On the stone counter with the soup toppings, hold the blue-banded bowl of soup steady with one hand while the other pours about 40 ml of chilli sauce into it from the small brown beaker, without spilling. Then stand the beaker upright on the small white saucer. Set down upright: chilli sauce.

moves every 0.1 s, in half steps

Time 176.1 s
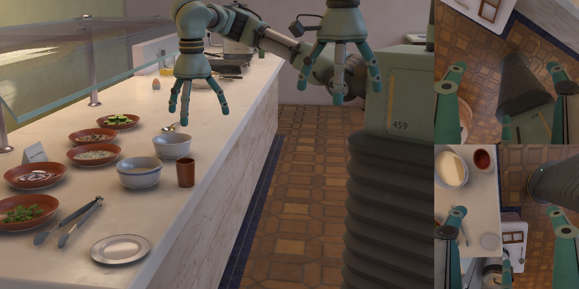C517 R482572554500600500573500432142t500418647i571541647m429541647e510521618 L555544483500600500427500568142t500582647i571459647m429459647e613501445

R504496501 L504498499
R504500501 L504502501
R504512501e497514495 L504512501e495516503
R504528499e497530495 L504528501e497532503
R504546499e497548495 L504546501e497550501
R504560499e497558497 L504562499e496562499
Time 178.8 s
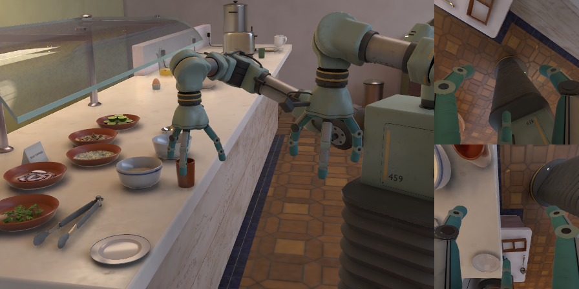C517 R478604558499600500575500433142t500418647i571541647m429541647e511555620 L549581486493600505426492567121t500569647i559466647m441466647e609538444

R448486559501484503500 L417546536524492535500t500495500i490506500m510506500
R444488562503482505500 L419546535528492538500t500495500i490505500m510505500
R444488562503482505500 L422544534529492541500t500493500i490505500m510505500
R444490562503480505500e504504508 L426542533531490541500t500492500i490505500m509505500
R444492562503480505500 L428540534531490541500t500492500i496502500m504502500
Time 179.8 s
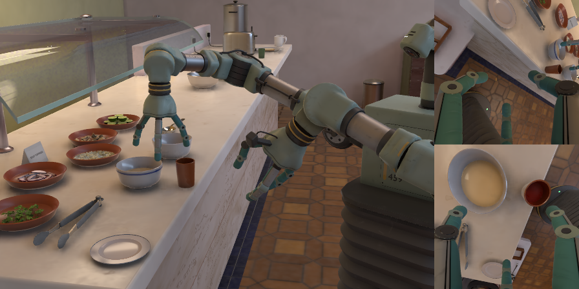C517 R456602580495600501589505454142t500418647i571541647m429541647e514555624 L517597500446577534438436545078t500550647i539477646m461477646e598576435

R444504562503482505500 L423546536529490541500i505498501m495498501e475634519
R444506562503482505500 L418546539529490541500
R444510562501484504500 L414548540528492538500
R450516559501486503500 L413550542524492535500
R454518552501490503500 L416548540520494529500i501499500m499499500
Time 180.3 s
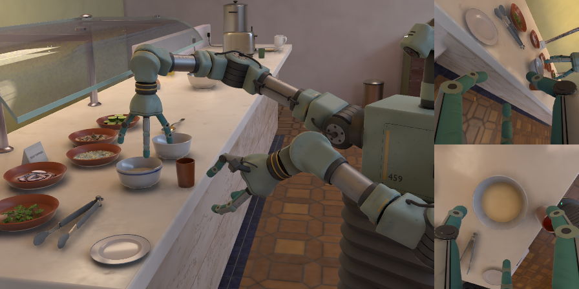C517 R443604594492600501594508466142t500418647i571541647m429541647e512555622 L498607508425550543457413526076t500547647i540477647m460477647e593601441

R469520538 L430540534
R479518525 L448528525507496511500
R494512513 L470516516503498505500
hold
hold
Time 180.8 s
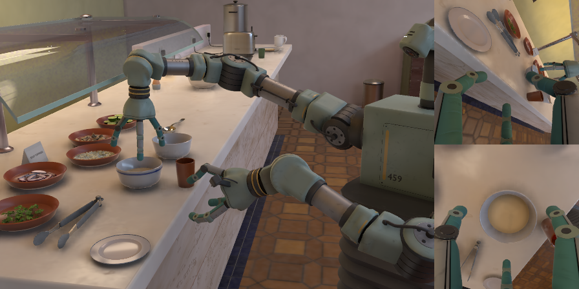C517 R438607599492600502595508469142t500418647i571541647m429541647e510557620 L487613513420541544465409520077t500547647i540477647m460477647e589611450

hold
hold
R504498501
hold
L504494499
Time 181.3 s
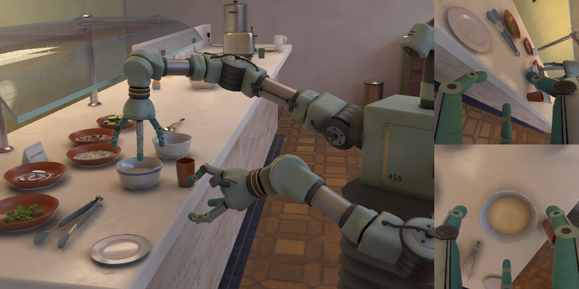C517 R438608599492600502595508469142t500418647i571541647m429541647e510557620 L486613514420541544465409520077t500547647i540477647m460477647e589611450

L506494500
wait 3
L504496501
hold
hold
R504508501 Lt500492500i493504500m507504500
R504520501 Lt500488500i490506500m510506500
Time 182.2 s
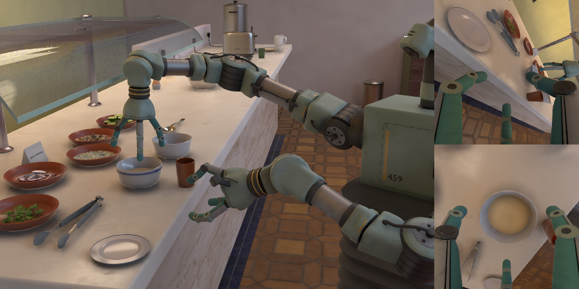C517 R438608599492600502595509469142t500418647i571541647m429541647e510557620 L487612514420541544465409520074t500545647i539477647m461477647e589610450

R502536501 Lt500488500i489506500m511506500
R501546503 Lt500498499i498501499m502501499
R501550503e492536506 Lt500490497i488507496m512507496
R504548501e491540508 Lt500496500i497502500m503502500
R506544502e494532506 Li497502501m503502501
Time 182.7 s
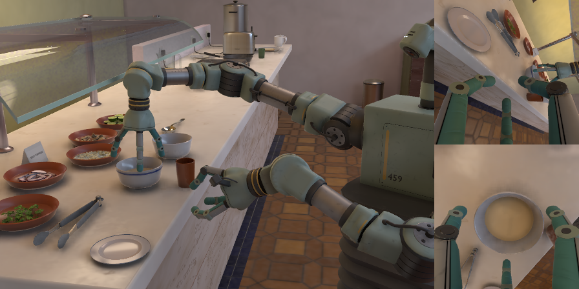C517 R437617599492600502595508469142t500418647i571541647m429541647e509563622 L487612514420541544465409520043t500530645i525485645m475485645e589611450

R506538500e494528504 Lt500496499i494503499m506503499
R506528500 Lt500484494i480512491m520512491
R506518500 Lt500500501i501500501m499500501
Li507496503m493496503
hold
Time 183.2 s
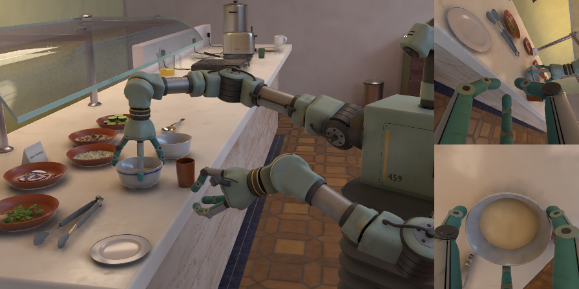C517 R437623599492600502595508469142t500418647i571541647m429541647e509567623 L487612514420541544465409520034t500527646i521488645m479488645e589610450

hold
Lt500501500
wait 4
R508494502
R510492501
hold
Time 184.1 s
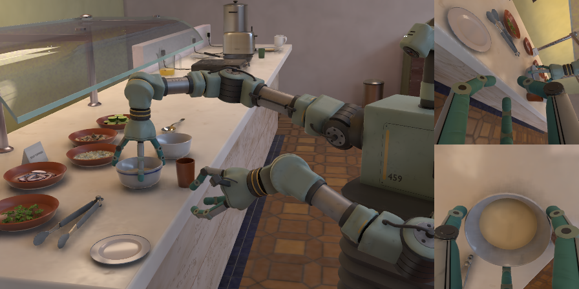C517 R437623599492600502595508469142t500418647i571541647m429541647e509567624 L487612514420541544465409520044t500530647i526485647m474485647e589610450

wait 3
Rt500505500i496498500m504498500
R506496502
Rt500504500i496498500m504498500
Rt500503500i497498500m503498500
Rt500503500i497498500m503498500
Rt500498500i497498500m503498500
Ri497498499m503498499
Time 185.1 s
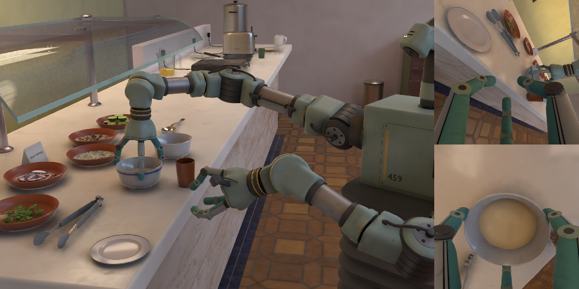C517 R438623599492600502595508469133t500423647i563536647m437536647e509567624 L487612514420541544465409520044t500530647i526485647m474485647e589610450

Ri497498499m503498499
Ri497498500m499501500
Ri495497500
Rt500507502i493496502m508495502
Rt500515502i484491502m519489502
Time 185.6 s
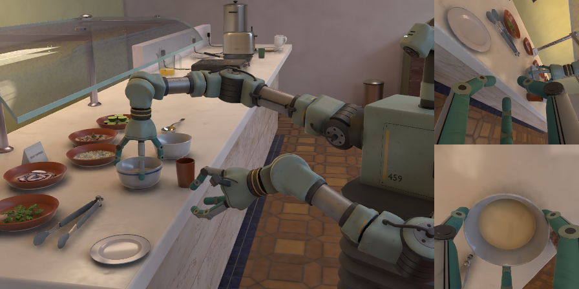C517 R438623599492600502595508469128t500423647i559534647m438536647e509567624 L487612514420541544465409520044t500530647i526485647m474485647e589610450

Rt500521503i476486502m527484502
Ri475486501m527485501
R506494502
R506488500
R508482496
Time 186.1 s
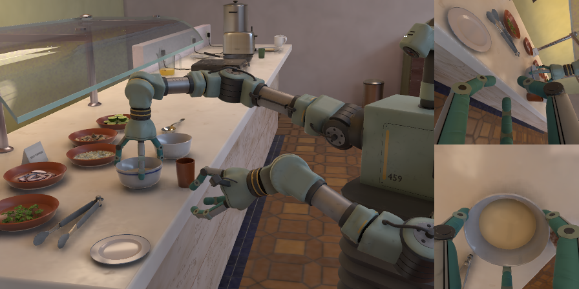C517 R438623599492600502595508469126t500425647i559534647m440536647e509567624 L487612514420541544465409520044t500530647i526485647m474485647e589610450

R509472484
R513466466
R517468447
R520472431
R521478421
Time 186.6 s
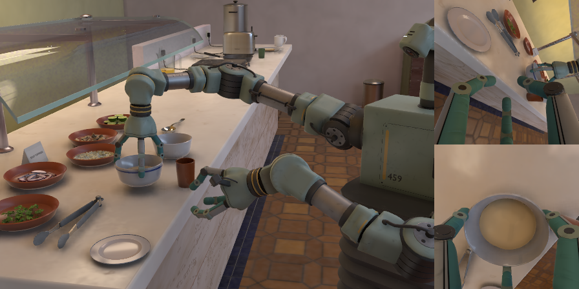C517 R439618591492600502595509469126t500425647i559534647m440536647e509563621 L487612514420541544465409520044t500530647i526485647m474485647e589610450

R523484415
R524488413
R526490412
R527490410
R527492410
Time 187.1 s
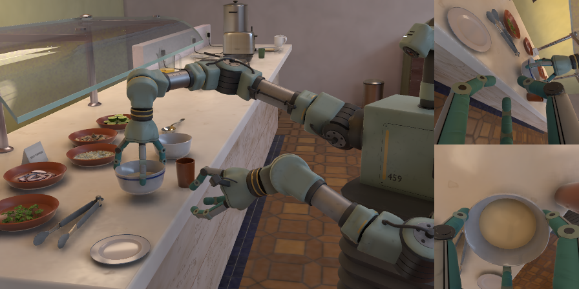C517 R443617573492600502595509469126t500425647i559534647m440536647e506558614 L487612514420541544465409520044t500530647i526485647m474485647e589610450

R527492410
R527494410i475488501e481488448
R529494410
R529494410
R528494412
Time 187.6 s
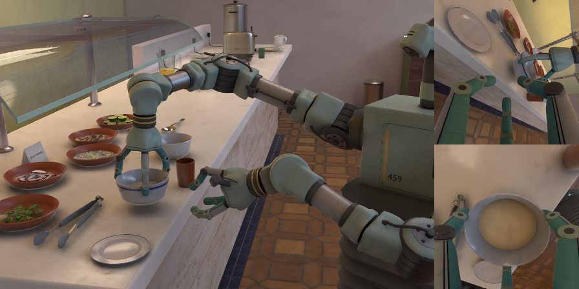C517 R447617555492600502595509469126t500425647i559534647m440536647e504555605 L487612514420541544465409520044t500530647i526485647m474485647e589610450

R529494410
R528496412
R529500417
R527502422
R526506433
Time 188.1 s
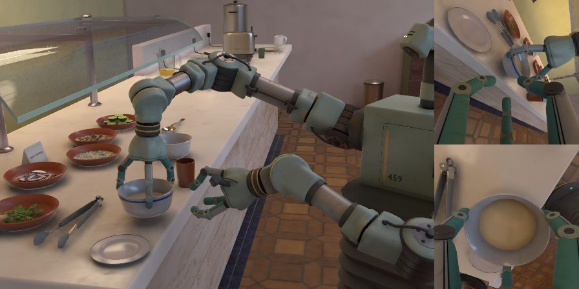C517 R452618538492600502595508469126t500425647i559534647m440536647e501552594 L487612513420541544465409520044t500530647i526485647m474485647e589610450

R521512446
R517516461
R512516476
R507512490
hold
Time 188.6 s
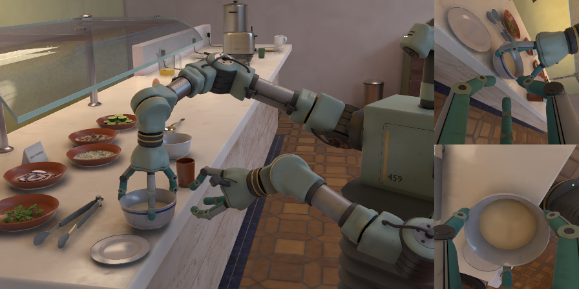C517 R454622532492600502595508469126t500425647i559534647m440536647e500552589 L487612514420541544465409520044t500530647i526485647m474485647e589610450

hold
hold
hold
hold
hold
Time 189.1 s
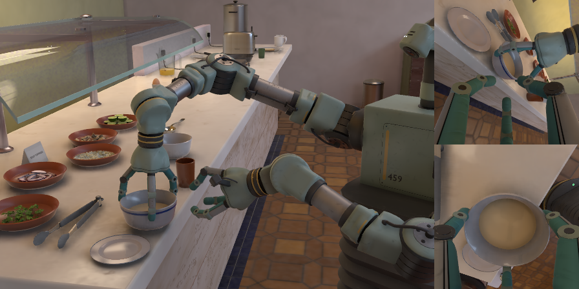C517 R454623532492600501595508469126t500425647i559534647m440536647e500552589 L487612514420541544465409520044t500530647i526485647m474485647e589610450

R502494501t501518503
Rt501518503
Rt501518503
Rt501518503
Rt501518503
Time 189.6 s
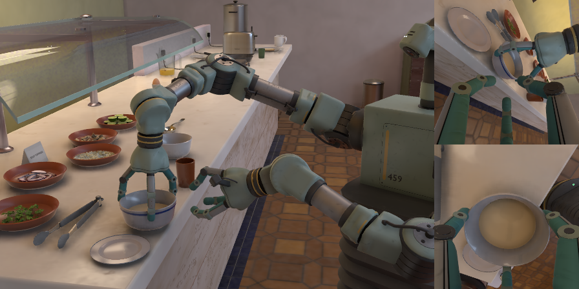C517 R454623532492600501595508469126t500425647i559534647m440536647e500552589 L487612514420541544465409520044t500530647i526485647m474485647e589610450

Rt501518503
Rt502518503
R504496499t501517503i478489501m523486502
Rt501507502i490495502m510494502
Rt500499500i501500500m499500500
Rt500498500i501501500m499501500
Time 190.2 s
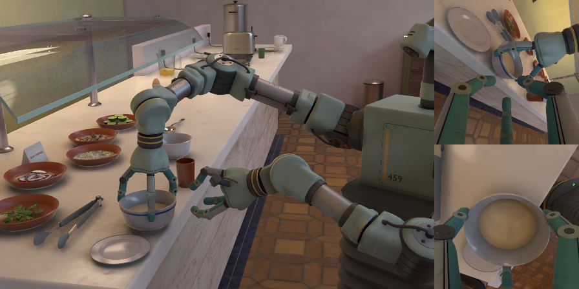C517 R454623532492600501595508469128t500424647i560534647m439536647e500552588 L487612514420541544465409520044t500530647i526485647m474485647e589610450

Rt500498500i502501500m498501500
Rt500497500i503502500m497502500
Rt500494500i510506500m492504500
Rt500496500i509505500m491504500
Rm495502500
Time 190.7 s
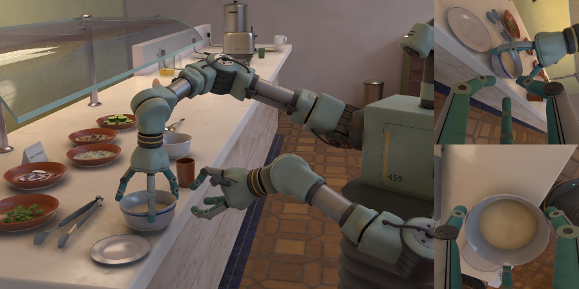C517 R454623532492600501595508469142t500417647i570540647m429541646e500552588 L487612514420541544465409520044t500530647i526485647m474485647e589610450

hold
hold
R504490501m501499500
R504480501e498502493
R504464501
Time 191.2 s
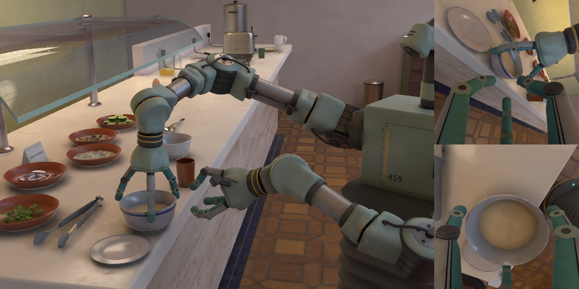C517 R454622532492600501595508469142t500417647i571541647m429541647e500552588 L487612514420541544465409520044t500530647i526485647m474485647e589610450

R504450501
R504440501
R504436499
R504440499
R504450499
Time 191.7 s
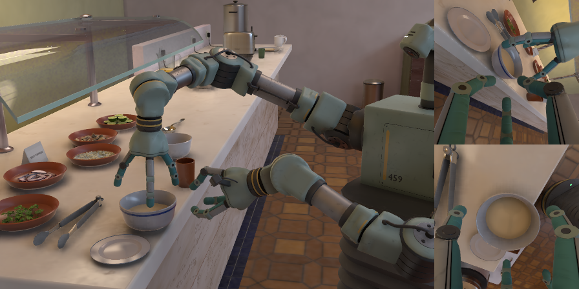C517 R454612532492600501595508469142t500417647i571541647m429541646e502548588 L487612514420541544465409520044t500530647i526485647m474485647e589610450

R504466501
R504480501
hold
hold
hold
R508494509502500501500t500502500i499499500m502499500 Lt500499500i499500500m501500500
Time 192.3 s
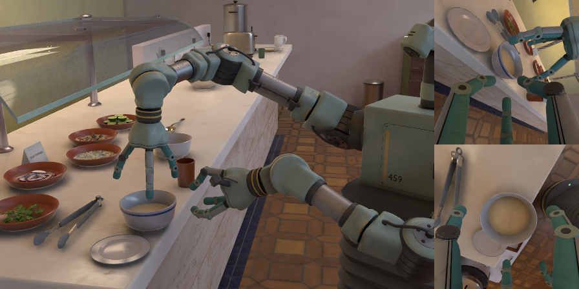C517 R454608532492600501595508469142t500417647i571541647m429541646e503546587 L487612514420541544465409520044t500530647i526485647m474485647e589610450

R512492523t500511500i491495500m509495500
R518486542503502503500t500512500i490494500m511494500
R525484560505504504500t500510499i491495499m510494500
R529480574507506504500t500507499i491495499m510494500e515500559
R533480582509506505500t500506500i490495500m510494500
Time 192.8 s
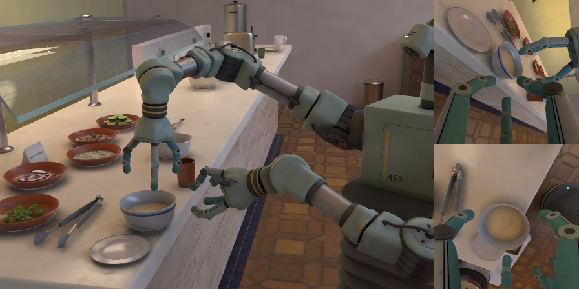C517 R457606540490599504594511468118t500432647i558534647m443533647e505545595 L487612514420541544465409520042t500529647i525485647m475485647e589610450

R534478584511508506500t500506500i490494500m510494500 L499498504
R534480584513508504500t500506500i489494500m510494500 L492498506
R532480584513508504500t500507500i490494500m510494500 L479500512
R531482586513508504500t500508500i496497500m504498500 L469502517
R531484586513510506500t500509500i496497500m504498500 L461506523
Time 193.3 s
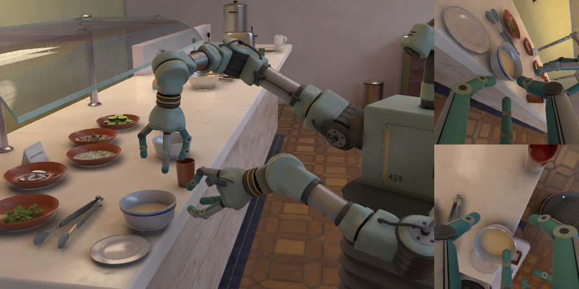C517 R462602557487598512592517464089t500442647i544525647m457525647e510544609 L484613515420541545464409520042t500529647i525485647m475485647e587610452

R533486586513510506500t500509500i497498500e526506557 L456508526
R533488586513510506500t500498500i498499500e526510557 L456512526
R531490586513508506500t500502500i492495499m508495499 L456516526
R531492586513508506500t500501500i499500500m501499500 L461524523
R531496586513508506500t500507499i495497499m505497499 L465530523
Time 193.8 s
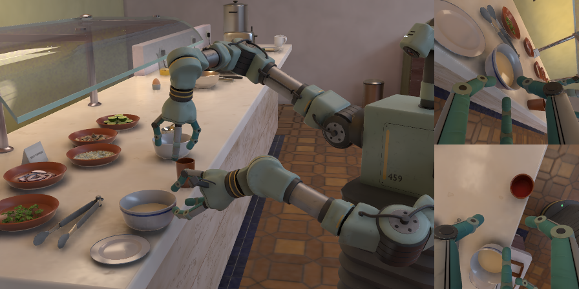C517 R468600574484596521588524460076t500449647i538522646m463522646e517546621 L474616520420541545464409520042t500529647i525485647m475485647e582609462

R531502588511508504500t500504499i503502500m497502500 L472536516
R530510585511508504500t500503500m497502500 L479538514
R526520577510506503500 L486538510
R519530565508504502500 L491534508
R513532546 L494526504
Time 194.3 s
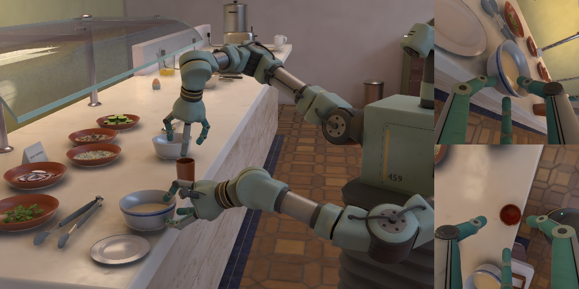C517 R473603591482594528586529458078t500453647i541523646m460523646e524549632 L469624523420541545465409520042t500529647i525485647m475485647e580612468

R508528528 L497518503
R506518514
hold
L504498501
hold
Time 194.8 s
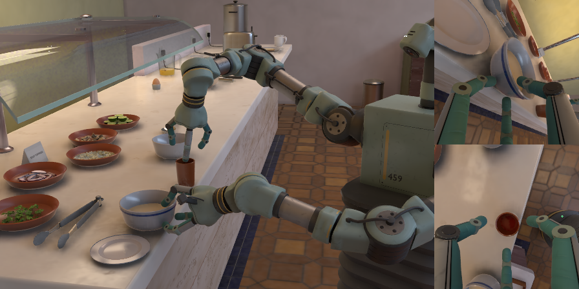C517 R473607594482594529586529458078t500453647i541523646m460523646e525551635 L468627523420541544465409520042t500529647i525485647m475485647e580613470

hold
R501514503 Lt500495500i496503500m504503500
R498534506e487534506 L504498501
R497556510 Lt500495500i496503500m504503500
R497570510 L504500501t500495500i496502500m504502500
R499570508 Lt500499500i496502500m504502500
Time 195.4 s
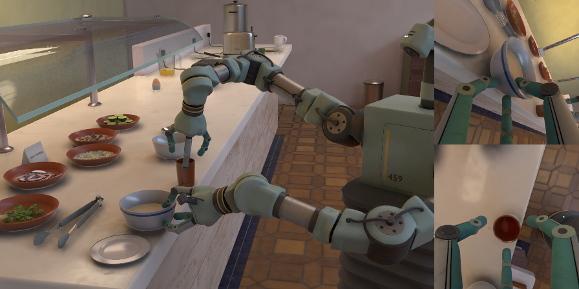C517 R472615596482594529586529457078t500453647i541523646m459523646e524557636 L469627523420541545465409520032t500524647i521488647m479488647e580614470

R501566503 Li499500500m505503500
R502550501 Lt500500499
R502536501 Lm505504499
R502520501 Li501500500m506504499
hold
